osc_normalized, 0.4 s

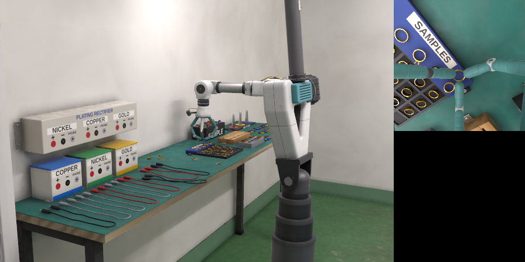R 666 -399 14, 1 0 -100, 47 -88 1, 15, tips 0 -13 166, 13 7 167, -12 7 167. Base. Camera -594 1526 542, 55 -81 -19, -83 -56 0

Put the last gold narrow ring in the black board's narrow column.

[-0.606, 0.330, -0.008, 0.000, 0.000, 0.000, 1.00, 0.000, 0.000, 0.000, 0.000, 0.000, 0.000, 0.000, 0.000, 0.000, 0.000, 0.000, 0.000]
